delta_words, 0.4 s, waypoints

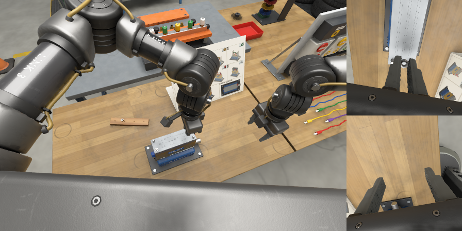R 327 579 265, -1 100 0, 35 1 -94, 68. L 52 550 257, 0 100 0, -26 0 97, 12. Base. Head 3 60. Camera 764, 0 87 50, 100 0 0

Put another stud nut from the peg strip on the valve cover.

R left 1 L right 27 down 16 near 13 ccw 15 tipright 1 close 12 B500500500
